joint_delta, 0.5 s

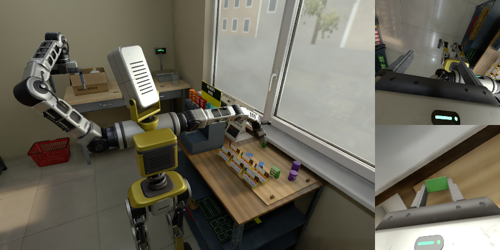R joints 25 90 -82 36 -65 41 57, 113 -857 69, -15 -45 -88, -95 31 0, 47. L joints 8 146 26 86 -29 115 -159, 272 298 584, 0 0 -100, 0 -100 0, 110. Torso joints 467. Base. Camera -783 174 874, 80 -37 -48, -42 -91 0

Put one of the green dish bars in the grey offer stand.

R525719562778384563625489 L500499500500500500500500 B500500500
